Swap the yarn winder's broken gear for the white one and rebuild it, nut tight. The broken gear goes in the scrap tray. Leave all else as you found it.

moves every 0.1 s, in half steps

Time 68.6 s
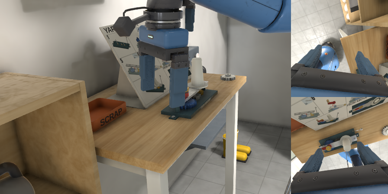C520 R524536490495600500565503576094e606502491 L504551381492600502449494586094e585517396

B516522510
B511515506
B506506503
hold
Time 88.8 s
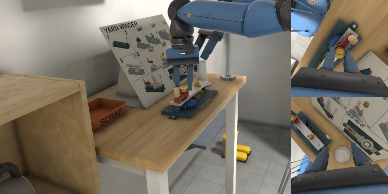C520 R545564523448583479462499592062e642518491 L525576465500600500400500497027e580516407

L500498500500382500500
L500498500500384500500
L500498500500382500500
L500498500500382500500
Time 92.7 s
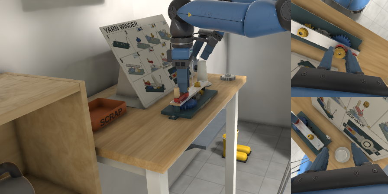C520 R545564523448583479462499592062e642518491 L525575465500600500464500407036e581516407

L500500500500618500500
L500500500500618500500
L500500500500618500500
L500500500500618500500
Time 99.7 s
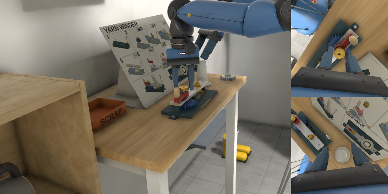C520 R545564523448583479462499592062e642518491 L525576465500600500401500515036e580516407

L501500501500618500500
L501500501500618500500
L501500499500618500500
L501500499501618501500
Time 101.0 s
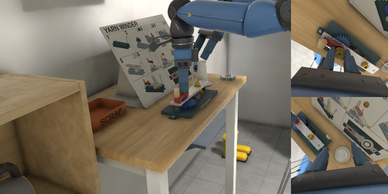C520 R545564523448583479462499592062e642518491 L525576465500600500509500600027e580516407

L500500500500406500500
L500500500500386500500
L500500500500382500500
L500500500500382500500
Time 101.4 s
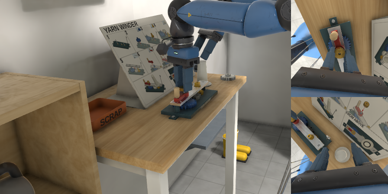C520 R545564523448583479462499592062e642518491 L525576465500600500435500576027e580516407

L500500500500382500500
L500500500500382500500
L500500500500384500500
L501500499500384500500
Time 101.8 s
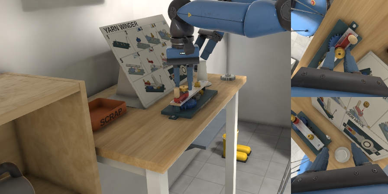C520 R545564523448583479462499592062e642518491 L525576465500600500400500497027e580516407

L501500499500382500500
L501500499499382499500
L501500499499382499500
L501500499500382500500
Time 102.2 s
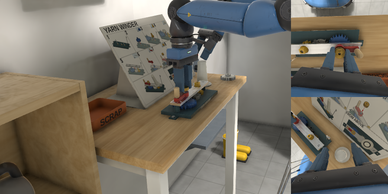C520 R545564523448583479462499592062e642518491 L525575465500600500440500420027e580516408

L501500499500382500500
L501500499500382500500
L503500500500382500500
L503500500500382500500
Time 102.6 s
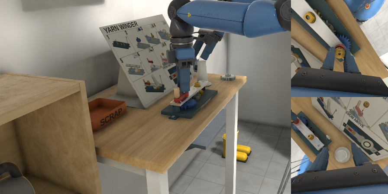C520 R545564523448583479462499592062e642518491 L525575465500600500525500403027e580516407

L501500501500382500500
L501500501500382500500
L501500501500382500500
L501500501500382500500
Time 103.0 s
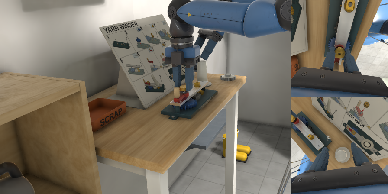C520 R545564523448583479462499592062e642518491 L525575465500600500592500460027e580516408

L501500501500384500500
L501500501500382500500
L501500501500390500500
L501500501500432500500
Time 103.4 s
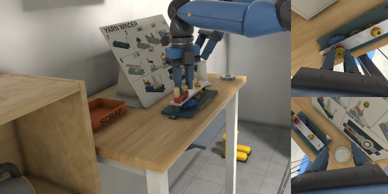C520 R545564523448583479462499592062e642518491 L525575465500600500590500544027e580516407

hold
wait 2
L500500500500500500510
L500500500500500500509
hold
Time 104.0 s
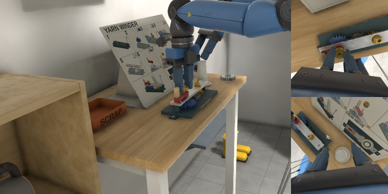C520 R545564523448583479462499592062e642518491 L525575465500600500584500554027e580516407

hold
hold
hold
L500498500500528500500
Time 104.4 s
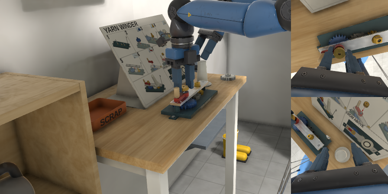C520 R545564523448583479462499592062e642518491 L525575465500600500584500554036e580516407

L500498500500574500500
L500500500500606500500
L500500500500616500500
L500500500501618499500
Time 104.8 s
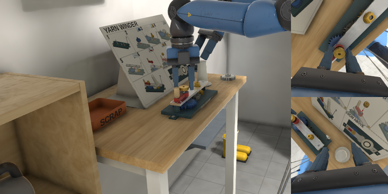C520 R545564523448583479462499592062e642518491 L525575465500600500599500486036e580516407

L500500500501618499500
L500500500500618500500
L501498501500618500500
L501498501500616500500
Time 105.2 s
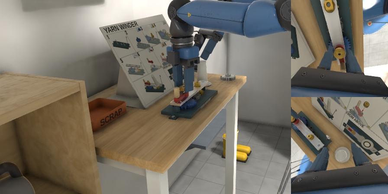C520 R545564523448583479462499592062e642518491 L525575465500600500550500413036e580516408

L500500500500618500500
L500500500500618500500
L500500500500618500500
L500500500500618500500
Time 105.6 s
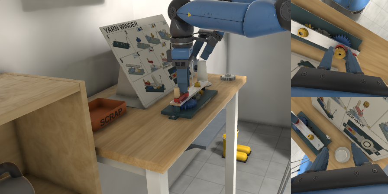C520 R545564523448583479462499592062e642518491 L525575465500600500463500407036e580516408

L501500499500618500500
L501498499500616500500
L500498500500616500500
L500500500500618500500
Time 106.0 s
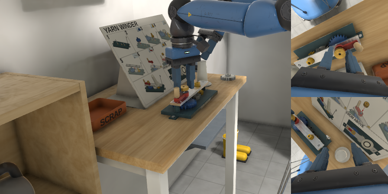C520 R545564523448583479462499592062e642518491 L525575465500600500405500470036e580516407

L500500500500618500500
L500500500500618500500
L500500500500618500500
L500500500500618500500
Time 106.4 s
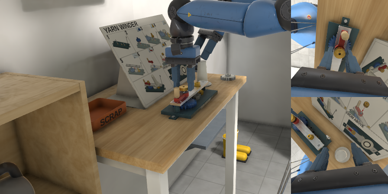C520 R545564523448583479462499592062e642518491 L525575465500600500418500557036e580516408

L500498500500616500500
L500498500500616500500
L500500500500618500500
L500500500500592500464
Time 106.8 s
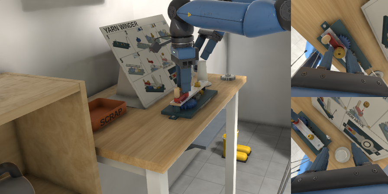C520 R545564523448583479462499592062e642518491 L525575465500600500493500600036e580516408

L500500500500542500500
hold
hold
hold
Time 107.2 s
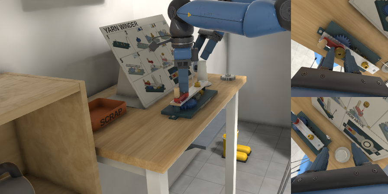C520 R545564523448583479462499592062e642518491 L525575465500600499512501599028e580516408

hold
L500498500500474500500
L500498500500426500500
L500498500501394501500
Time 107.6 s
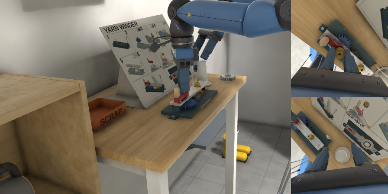C520 R545564523448583479462499592062e642518491 L525575465500600499485501599027e580516408

L500498500501384501500
L500498500500382500500
L500498500500382500500
L500498500500382500500
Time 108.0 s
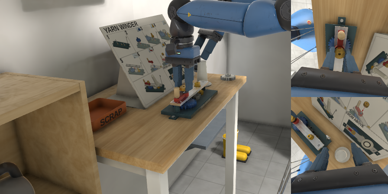C520 R545564523448583479462499592062e642518491 L525575465500600500414500551027e580516408

L500498500500382500500
L500498500500382500500
L500498500500382500500
L500498500500382500500
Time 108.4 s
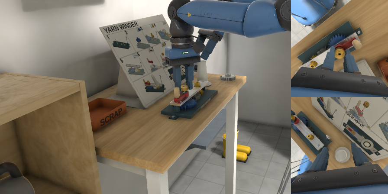C520 R545564523448583479462499592062e642518491 L525575465500600500407500464027e580516407

L500498500500384500500
L500498500500384500500
L500498500500382500500
L500498500500380500500
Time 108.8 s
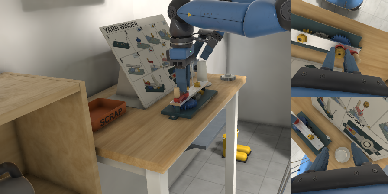C520 R545564523448583479462499592062e642518491 L525575465500600500470500405027e580516407

L500498500500382500500
L500498500500382500500
L500498500500382500500
L501498501500382500500
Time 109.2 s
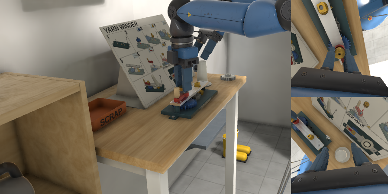C520 R545564523448583479462499592062e642518491 L525575465500600500556500417027e580516407

L501498501500382500500
L500498500500384500500
L500496500500384500500
L500496500500382500500
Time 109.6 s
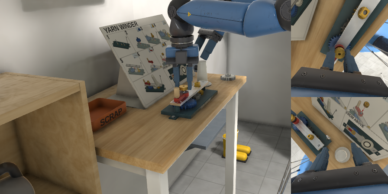C520 R545564523448583479462499592062e642518491 L525575465500600500600500492027e580516408

L500496500500382500500
L501496499500408500500
L501498499500456500500
hold
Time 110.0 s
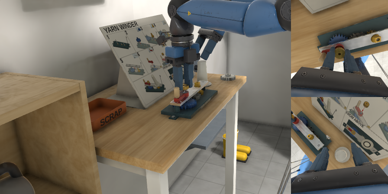C520 R545564523448583479462499592062e642518491 L525574465500600500585500553027e580516407

hold
hold
L500486500
L500470500
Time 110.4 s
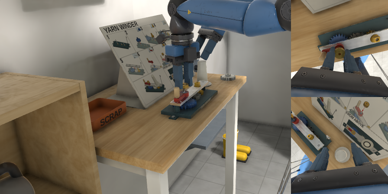C520 R545564523448583479462499592062e642518491 L525572465500600500585500553027e580516407

L497452500500502500500
L496440499500506500500
L487446496500512500500
L480464494500518500500
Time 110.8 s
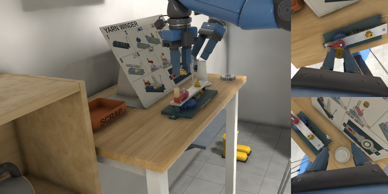C520 R545564523448583479462499592062e642518491 L523561464500600500588500547027e579516408

L472486491499526499500
L466502488499532499500
L463510488500536500500
L463512488501536501500
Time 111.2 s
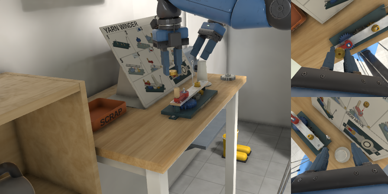C520 R545564523448583479462499592062e642518491 L515562462501600500597499524027e575515410

L463512488500536503500
L465514487499536501500
L463514488500536500500
L461512488500534500500
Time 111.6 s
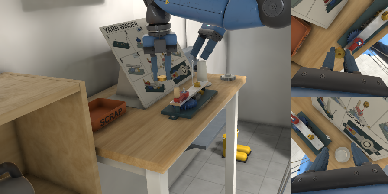C520 R545564523448583479462499592062e642518491 L507565459500600500600500497027e571514411

L462512487500534500500
L463512488500536500500
L463512488501536501500
L463514488500536503500
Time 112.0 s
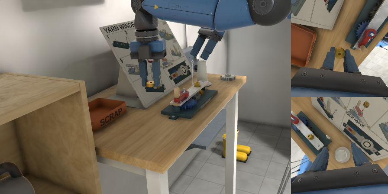C520 R545564523448583479462499592062e642518491 L499568456500600500595500470027e566512412

L466524488499534501500
L470538490500530500500
L473558493501524501500
L480574494500518500500
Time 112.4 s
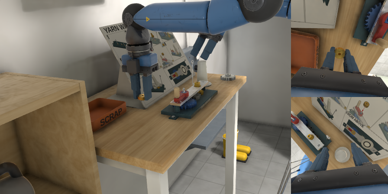C520 R545564523448583479462499592062e642518491 L492579454500600500587500450027e561510414

L490568498500510500500
L497554500
L500536500
L501522499501500501514
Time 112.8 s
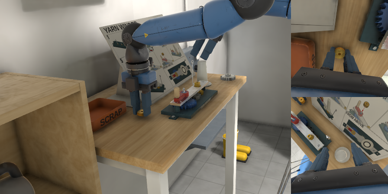C520 R545564523448583479462499592062e642518491 L491590454500600500585500448027e558509415

L501510499
hold
hold
hold
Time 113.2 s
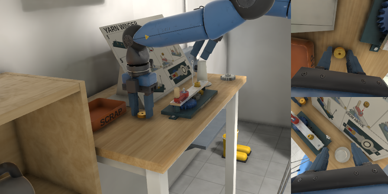C520 R545564523448583479462499592062e642518491 L491591454500600500585500448041e558509415

hold
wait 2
L500488500
L501472501
L507448501501500499500
